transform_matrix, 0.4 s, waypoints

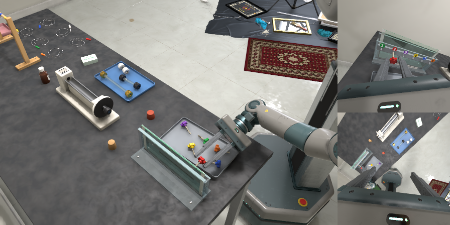R 675 49 583, 0 0 -100, 0 -100 0, 128. L 476 428 76, 69 65 -31, 71 -53 47, 34. Camera 507 1005 888, 10 -69 -72, -99 -12 -1
right matrix: 1.000 0.001 -0.002 0.675 0.001 -1.000 -0.002 0.049 -0.002 0.002 -1.000 0.583; gripper: 0.128
left matrix: -0.146 0.705 0.694 0.476 0.548 -0.527 0.650 0.428 0.824 0.475 -0.309 0.076; gripper: 0.034

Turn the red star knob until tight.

right matrix: 1.000 0.000 -0.001 0.675 0.000 -1.000 -0.001 0.049 -0.001 0.001 -1.000 0.583
left matrix: -0.156 0.702 0.695 0.476 0.554 -0.520 0.650 0.429 0.818 0.486 -0.308 0.076; gripper: 0.028
